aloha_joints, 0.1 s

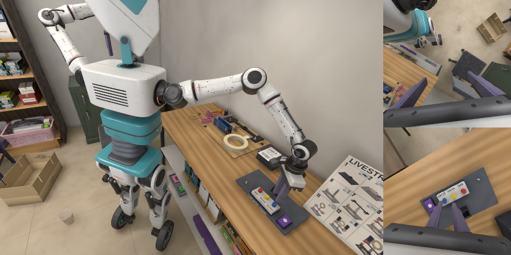R joints -38 116 -90 73 -132 -55 -46, -1 -747 96, 0 0 -100, 97 23 0, 29. L joints -11 135 45 99 -40 104 -141, 339 282 472, 0 0 -100, 0 100 0, 128. Torso joints 398. Base. Camera -559 -526 720, 79 27 -56, 36 -93 6
[-0.190, 2.350, 0.787, 1.736, -0.703, 1.816, -2.464, 1.00, -0.658, 2.032, -1.567, 1.277, -2.304, -0.957, -0.804, 0.22, 0.398, 0.000, 0.000, 0.000]

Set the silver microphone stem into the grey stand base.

[-0.190, 2.350, 0.786, 1.737, -0.703, 1.816, -2.464, 1.00, -0.636, 2.068, -1.567, 1.298, -2.335, -0.955, -0.930, 0.24, 0.398, 0.000, 0.000, 0.000]
